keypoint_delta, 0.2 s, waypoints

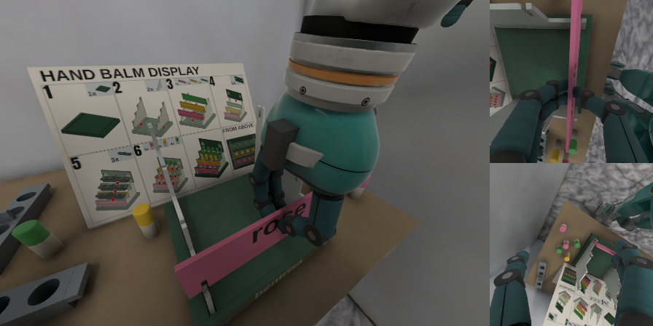R 267 -51 249, -1 100 1, -46 0 -89, 126, tips 0 -75 146, 12 74 147, -12 74 147. L 44 166 132, -7 99 13, 52 15 -84, 0, tips 0 9 144, 12 -8 146, -12 -8 146. Base. Head -30 33. Camera 293, 0 55 84, 100 0 0

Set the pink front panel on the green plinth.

R501499500 L499517500t500479487i500517492m500518491 B500500500 E503500
